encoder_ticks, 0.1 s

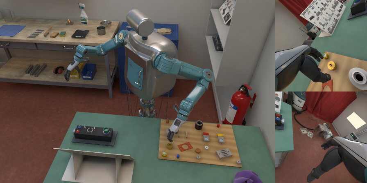R joints 29 47 -16 118 40 -90 31, 472 -315 249, 0 0 -100, 100 0 0, 96, tips 15 -12 123, 21 106 124, 4 106 125. L joints -65 20 48 132 50 -45 2, 145 485 109, -1 0 -100, -95 -32 1, 59, tips 15 -10 124, 24 -84 125, 6 -84 125. Torso joints 448. Base. Camera 866 1157 1283, -43 -64 -64, -83 56 -1
2381,2588,1866,3395,2508,1029,2400,96,15,-12,123,21,106,124,4,106,125,1312,2278,2591,3546,2612,1535,2075,59,15,-10,124,24,-84,125,6,-84,125,448,0,0,2048

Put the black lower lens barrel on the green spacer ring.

2380,2587,1865,3394,2507,1031,2399,96,15,-12,123,21,106,124,4,106,125,1283,2162,2667,3519,2823,1525,1771,59,15,-10,124,24,-84,125,6,-84,125,449,0,0,2048
